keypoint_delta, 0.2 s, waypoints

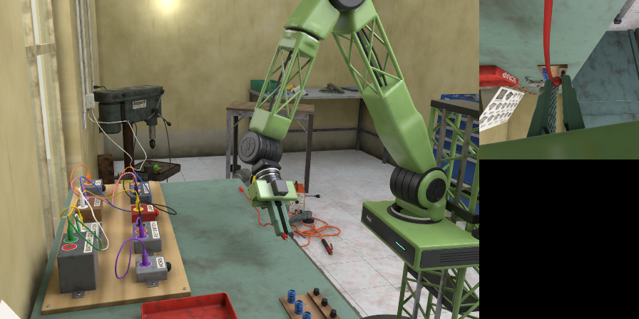R 115 445 932, 23 68 -70, 88 16 44, 10. Base. Camera 1374, 1 27 96, 100 -2 0

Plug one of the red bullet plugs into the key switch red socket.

R441451498497534536474535534 B500500500
